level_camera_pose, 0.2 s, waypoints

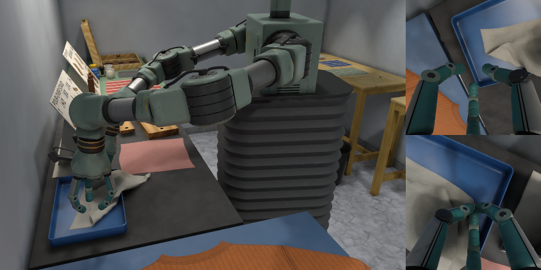R -356 566 921, -39 88 -25, -20 18 96, 2, tips 0 -7 148, 9 6 148, -8 6 148. L -280 503 693, -14 99 -4, -44 -2 90, 34, tips 0 25 147, 22 -12 147, -22 -12 147. Base. Camera 607, 0 42 91, 100 1 0
R411641480461588475480518596002t500500500i500500500m500500500 L430626423486599496456498590034t500500500i500500500m500500500 B500500500

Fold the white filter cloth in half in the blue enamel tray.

R412641478461588474479518596004t500515492i481489487m517488488 B500500496
